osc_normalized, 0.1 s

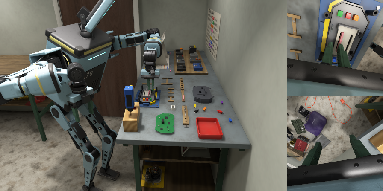R 352 -376 144, 1 0 -100, 17 99 0, 70. L 448 134 80, -1 -1 -100, -94 -34 2, 13. Base. Camera 987 -999 650, -42 79 -44, 89 44 -4

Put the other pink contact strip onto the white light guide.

[0.000, 0.000, 0.000, 0.000, 0.000, 0.000, -0.27, 0.125, 0.045, 0.020, 0.004, -0.007, 0.000, 0.77, 0.000, 0.000, 0.000]
